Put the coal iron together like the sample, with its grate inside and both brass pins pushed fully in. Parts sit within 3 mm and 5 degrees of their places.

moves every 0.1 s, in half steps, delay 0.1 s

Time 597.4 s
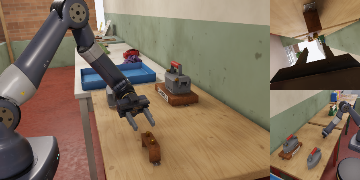C519 R506593424535534413593500538052e452500445

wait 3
R508506490498500500500
R514512482498500500475
R516518476
R516520474
R512520476
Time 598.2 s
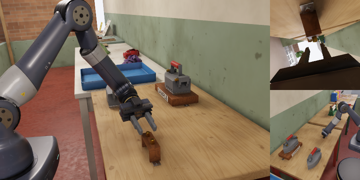C519 R509596420535534413593500538035e455502444

R508516478
R506512480
R506510482
R504508486
R502506490
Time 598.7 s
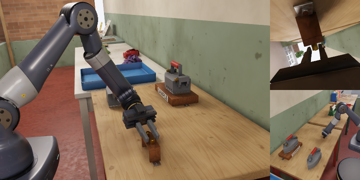C519 R512600415535534413593500538027e459505442

hold
hold
R498498498500500500480
hold
hold
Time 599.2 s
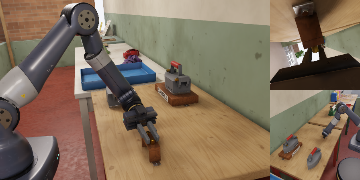C519 R512601414535533413593500538018e460505442

hold
hold
hold
R498490498
R498478498
